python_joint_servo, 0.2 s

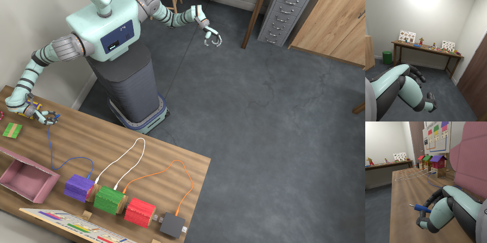R joints -42 23 58 108 141 -95 14, 137 -490 72, 26 72 -64, 94 -33 0, 3, tips 15 25 91, 16 44 92, 5 38 53. L joints -2 31 36 138 74 -86 95, 419 376 201, 60 -60 -53, -71 -71 0, 17, tips 14 -19 90, 14 -60 92, 5 -37 63. Torso joints 223. Base. Camera 948 -325 1210, -28 26 -92, 67 74 0
right.servo_j([-0.732, 0.407, 1.007, 1.878, 2.468, -1.661, 0.241])
right.gripper.move(0.003)
right.move_thumb(0.015, 0.025, 0.091)
right.move_index(0.016, 0.044, 0.092)
right.move_middle(0.005, 0.038, 0.053)
left.servo_j([-0.029, 0.543, 0.631, 2.415, 1.294, -1.502, 1.657])
left.gripper.move(0.017)
left.move_thumb(0.014, -0.019, 0.090)
left.move_index(0.014, -0.060, 0.092)
left.move_middle(0.005, -0.037, 0.063)
torso.move(0.223)
base.move(0.000, 0.000, 0.000)

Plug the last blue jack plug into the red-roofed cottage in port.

right.servo_j([-0.728, 0.403, 1.003, 1.871, 2.465, -1.663, 0.234])
right.gripper.move(0.000)
right.move_thumb(0.015, 0.033, 0.087)
right.move_index(0.018, 0.034, 0.086)
left.move_thumb(0.014, -0.018, 0.091)
left.move_index(0.014, -0.060, 0.091)
left.move_middle(0.005, -0.037, 0.064)
